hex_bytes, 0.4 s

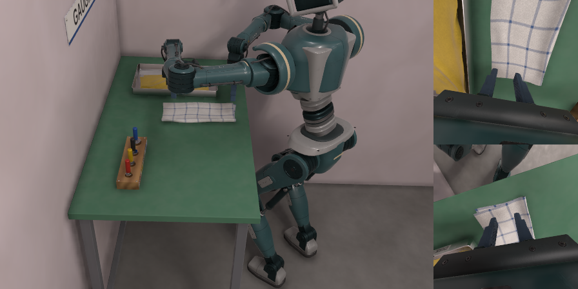R 112 953 1583, -1 99 -14, -5 -14 -99, 35. L -126 953 1596, 1 99 11, -6 11 -99, 34. Base. Camera 1037, 3 60 80, 100 -5 0

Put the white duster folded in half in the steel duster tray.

800800800800800800AFA800800800800800800B147F68C29E1
